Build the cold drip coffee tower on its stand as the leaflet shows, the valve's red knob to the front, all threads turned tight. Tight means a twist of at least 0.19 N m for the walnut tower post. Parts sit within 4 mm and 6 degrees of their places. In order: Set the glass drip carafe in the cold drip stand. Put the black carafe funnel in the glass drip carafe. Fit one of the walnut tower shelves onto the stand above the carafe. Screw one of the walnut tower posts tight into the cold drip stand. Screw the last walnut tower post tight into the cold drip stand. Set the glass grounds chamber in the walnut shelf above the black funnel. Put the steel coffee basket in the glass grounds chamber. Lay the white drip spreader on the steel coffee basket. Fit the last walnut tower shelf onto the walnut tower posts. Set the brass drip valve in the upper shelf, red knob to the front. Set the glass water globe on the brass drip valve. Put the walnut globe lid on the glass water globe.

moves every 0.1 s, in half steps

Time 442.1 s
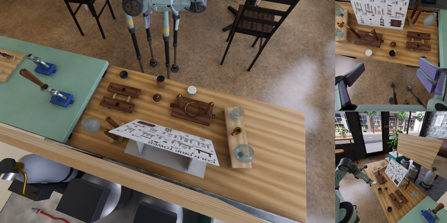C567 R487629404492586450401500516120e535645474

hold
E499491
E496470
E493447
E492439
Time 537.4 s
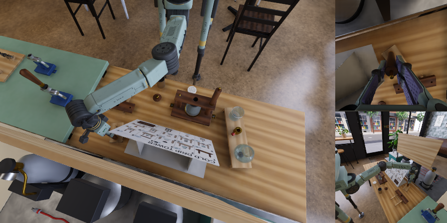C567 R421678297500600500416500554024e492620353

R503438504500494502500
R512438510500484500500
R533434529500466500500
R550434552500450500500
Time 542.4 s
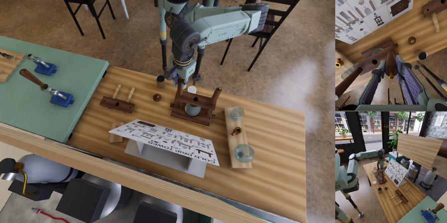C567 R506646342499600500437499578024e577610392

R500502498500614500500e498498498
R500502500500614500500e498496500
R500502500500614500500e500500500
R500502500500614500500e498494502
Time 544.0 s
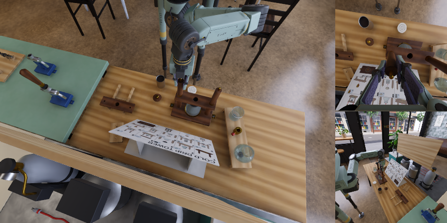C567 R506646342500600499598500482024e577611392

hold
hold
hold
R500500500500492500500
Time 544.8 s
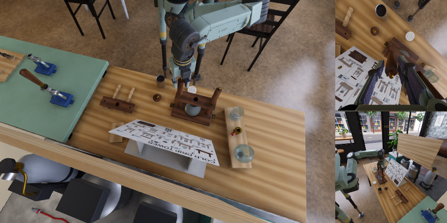C567 R506646342500600500591500541035e577604395

R502500500500392500500e499488508
R500500500500390500500e500500500
R500500500500392500500e502504500
R500500500500392500500e500498502
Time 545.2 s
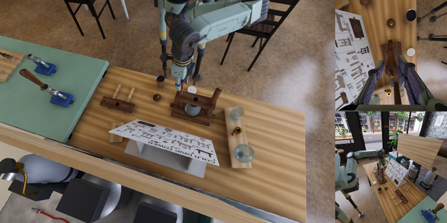C567 R506646342500600500536500593035e576603396

R500500500500390500500e502502500
R500500500500388500500e500498502
R500500500500388502500e500502500
R500500500500390500500e502504500
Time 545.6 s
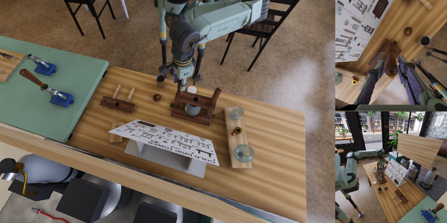C567 R506646342500600500468500595035e576603396

R500500500500390500500e500498502
R500500500500390500500e500502498
R500500500500390500500e502500502
R500500500500392500500e502502500
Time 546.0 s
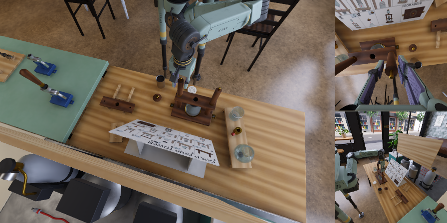C567 R506646342500600500407500536035e577603396

R500500500500390500500e500502498
R500500500500388500500e500498502
R500500500500392500500e499494504
R500500502500392500500e499490506
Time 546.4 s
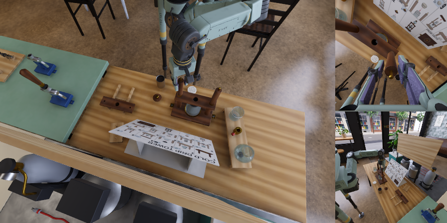C567 R506646342500600499409500459035e576602396

R500500500500388500500e500500500
R500500500500390502500e501510494
R500500500500390502500e502504500
R500500500500392500500e498496500
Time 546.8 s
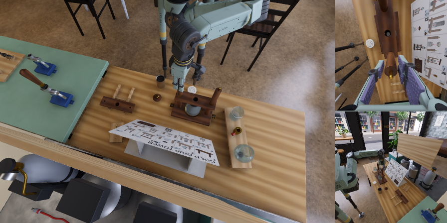C567 R507646342499600499465499406035e577603396

R500500500500390500500e498498500
R500500500500396500478e498494502
R500500500500434500500
hold
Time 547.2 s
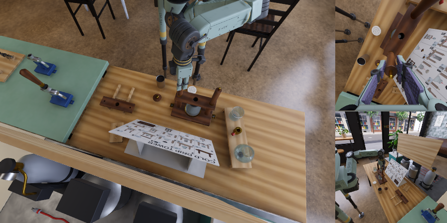C567 R506646342500600499523499403025e576601397

hold
hold
hold
hold
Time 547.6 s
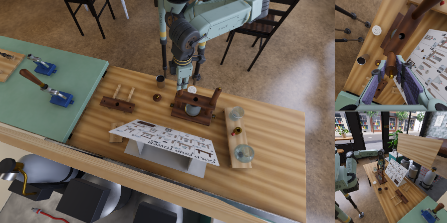C567 R506646342500600499523499403024e576601397

hold
R500502498500544500500
R500502498500588500500
R500502498500610500500e507556468
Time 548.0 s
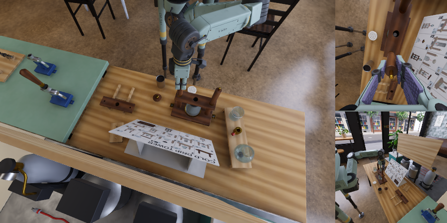C567 R506646342500600500485500401024e577604395

R500502498500612500500e505540479
R500502500500616500500e502522489
R500502500500612500500e500500502
R500502500500612500500e500500500
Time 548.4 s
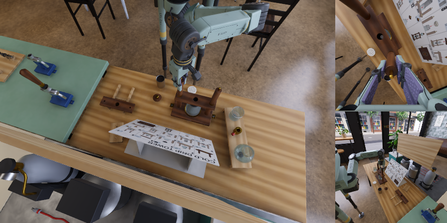C567 R506646342500600499418499443024e577609392

R500502500500614500500e500498502
R500502500500614500500e500496502
R500502500500612500500e500502498
R500502500500612500500e500504498
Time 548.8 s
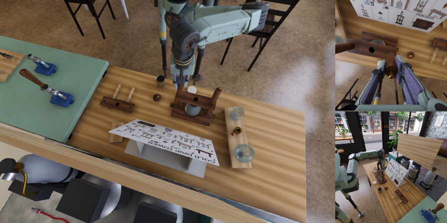C567 R506646342499600499401499511024e577609393

R500502500500612500500e499508496
R500502500500612500500e500498502
R500502500500614500500e500500500
R500502500500612498500e500496502
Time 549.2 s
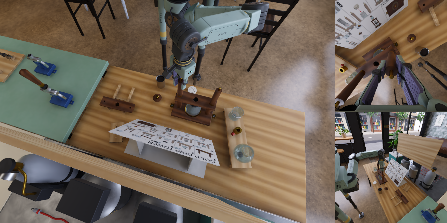C567 R506646342499600500447500585024e577610392

R500502500500612498500e500496502
R500502500500612500500e502502500
R502502500500614500500e502504500
R502502500500614500500e502508498
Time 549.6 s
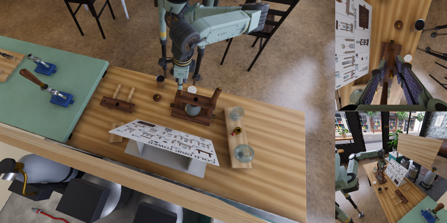C567 R506646342499600500524500597024e577610392

R502502500498612500500e501498504
R502502500498612500500e500500502
R502502500498612500500e500498502
R502502500500612498500e500496502
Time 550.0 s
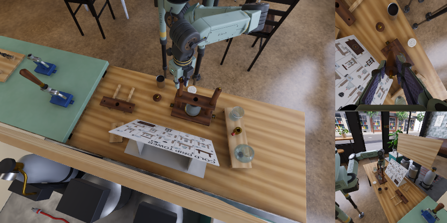C567 R506646342499600500581501559024e577610392

R502502500498614498500e500502498
R502500500498612500500e500504498
R502500498500606500500e500504498
R500500498500570500500
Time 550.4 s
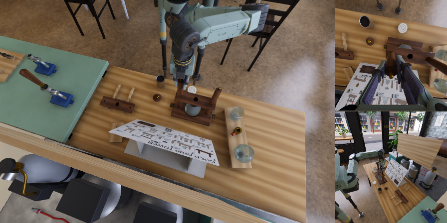C567 R506646342499600500597501477024e577610392

R500500498500528500500
hold
hold
R502500498500500500511
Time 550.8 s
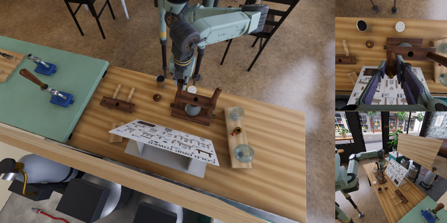C567 R506646342499600500596501472024e577611392

hold
hold
hold
R498500502500492500500
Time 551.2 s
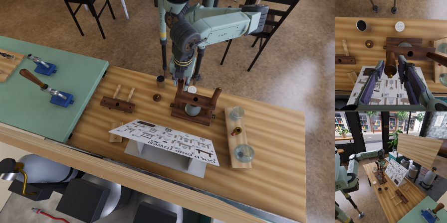C567 R507646342499600500596501472035e577611392

R498500502500454500500
R500500500500414500500e496456525
R500500500500392500500
R500500500500386500500e497472517
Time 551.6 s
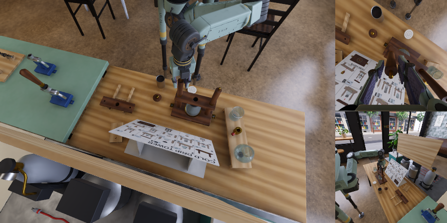C567 R506646342499600500595501532035e577604396

R500500500500388500500e499490506
R500500498500388500500e500500500
R500498500500388500500e502502500
R500500500500388500500e500498502
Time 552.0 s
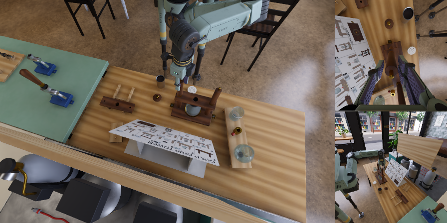C567 R506646342499600500544500590035e576603396

R502500500500386500500e502502500
R500500500500388500500e500498502
R500500500500388500500e500500500
R500500500500386500500e500502500
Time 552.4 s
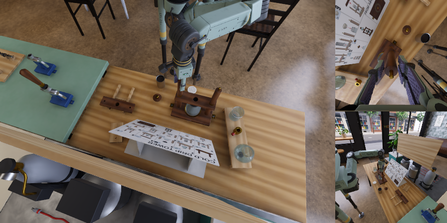C567 R506646342500600500465500594035e576602396

R500500500500386500500e500498502
R500500500500388500500e500500500
R500500500500386500500e500496502
R500500500500388502500e502500502
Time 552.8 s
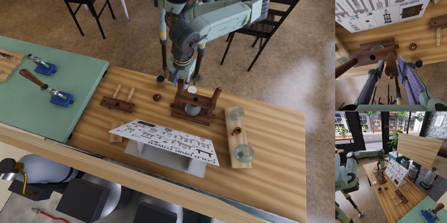C567 R506646342500600500408500539035e576602396

R500500500500386500500e502502500
R500500500500390500500e500498502
R500500500500386500500e500502500
R500500500500386500500e501508496
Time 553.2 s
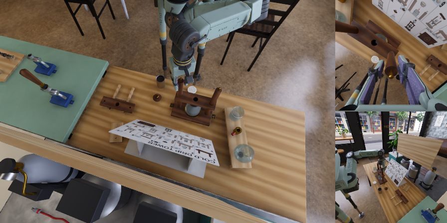C567 R506646342500600499408499461035e576602397

R500500500500386500500e499504496
R500500500500388500500e500502498
R500500500500388500500e500498502
R500500500500388502500e500500500
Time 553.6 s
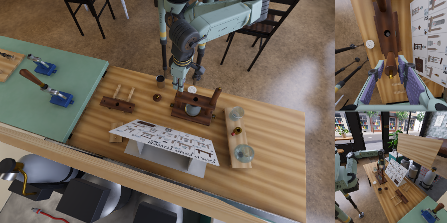C567 R506646342500600499463499407035e576603396

R500500500500386502500e501496504
R500500500500394500500e500498502
R500500500500430500500
hold
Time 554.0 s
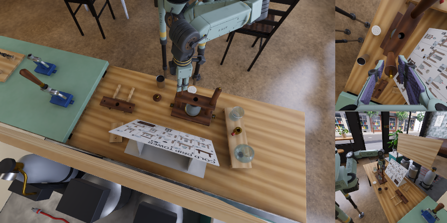C567 R506646342500600499523499403035e576602397

hold
R500500500500500500478
hold
hold
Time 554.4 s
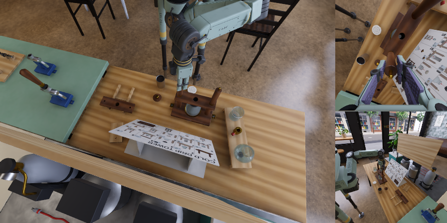C567 R506646342500600499523500403025e576602397

hold
hold
hold
hold
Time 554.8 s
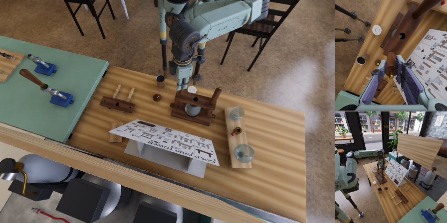C567 R506646342500600499523500403024e576602397

hold
R500500498500546500500
R500500498500590500500e505546473
R500500498500612500500
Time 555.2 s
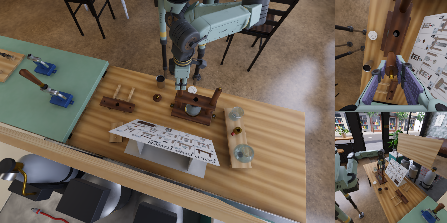C567 R506646342500600500483500401024e577606395

R500500500500614500500e503530483
R500500500500612500500e501510494
R500500500500614500500e500498500
R500500498500612500500e498494502
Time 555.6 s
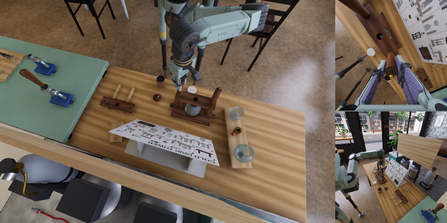C567 R506646342499600500423499436024e577610392

R500500500500612500500e500500500
R500500500500614500500e500498502
R500500500500614500500e499506496
R500500500500612500500e500500500
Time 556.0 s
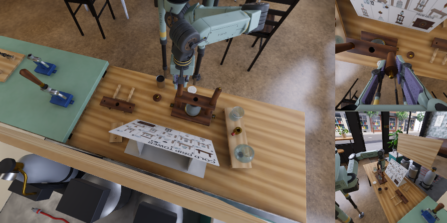C567 R506646342499600500402499520024e577610392

R500500500500614500500e500502498
R500500500498612500500e500498502
R500500500498612500500e501496504
R500500500500612500500e500500500
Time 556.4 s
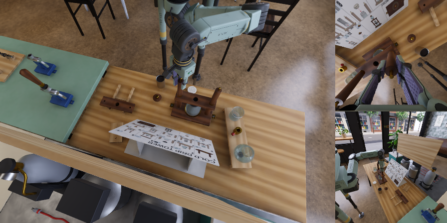C567 R506646342499600500446500584024e577609393

R500500500500614498500e500496502
R500500500500614498500e499504496
R500500500498612500500e500500500
R500500500498612500500e502504500
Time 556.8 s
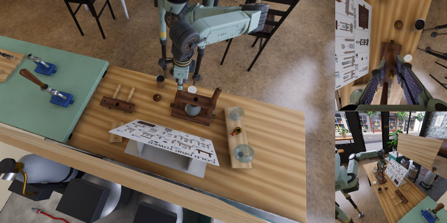C567 R506646342500600500515500599024e577610392

R500500500498612500500e500498502
R500500500498612500500e501496504
R502500500500614500500e500500502
R502500500500612500500e501496504
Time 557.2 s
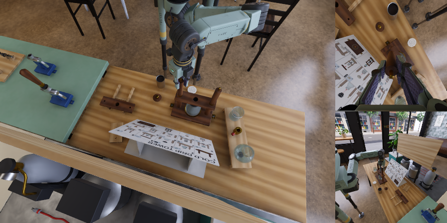C567 R506646342500600500586500550024e577609392

R500500500498614500500e502508498
R500500500498614500500e502504500
R500500500500604500500e501508496
R502500500500566500500
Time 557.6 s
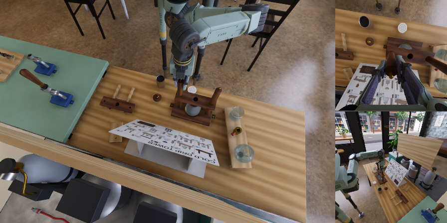C567 R506646342499600500597500477024e577610392

R502500498500526500500
hold
hold
R500500500500500500511
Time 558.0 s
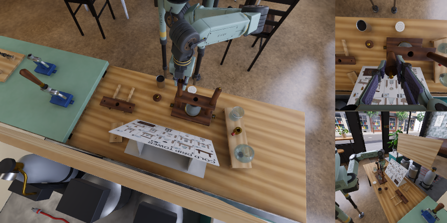C567 R506646342499600500596500472024e577611391

hold
hold
R500500500500498500500
R500500498500492500500
